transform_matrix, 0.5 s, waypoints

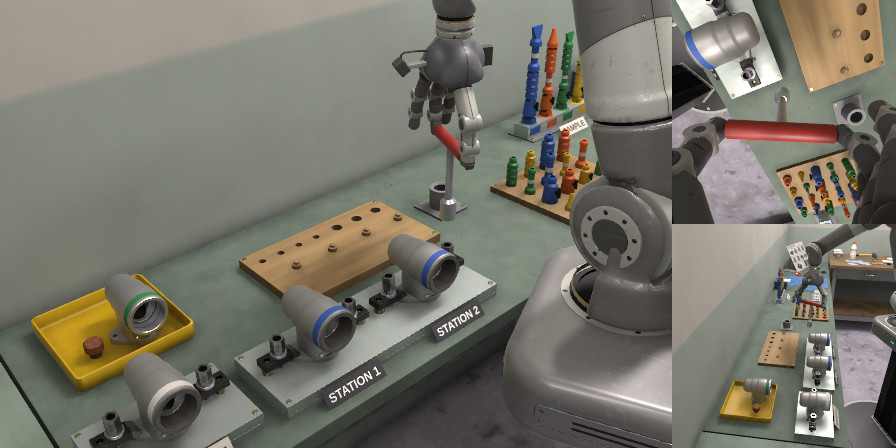R 391 -332 1068, 1 -1 -100, 67 -75 1, 113, tips 0 -72 176, 30 96 176, 0 64 178, -30 98 175. Camera 28 748 1567, 42 -76 -50, -89 -46 -5
matrix: 0.745 0.667 0.006 0.391 0.667 -0.745 -0.009 -0.332 -0.002 0.011 -1.000 1.068; gripper: 0.113; thumb: 0.000 -0.072 0.176; index: 0.030 0.096 0.176; middle: 0.000 0.064 0.178; ring: -0.030 0.098 0.175

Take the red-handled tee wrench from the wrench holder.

matrix: 0.407 0.914 -0.005 0.363 0.914 -0.407 -0.005 -0.264 -0.006 -0.002 -1.000 1.070; gripper: 0.098; thumb: 0.000 -0.041 0.176; middle: 0.000 0.018 0.172
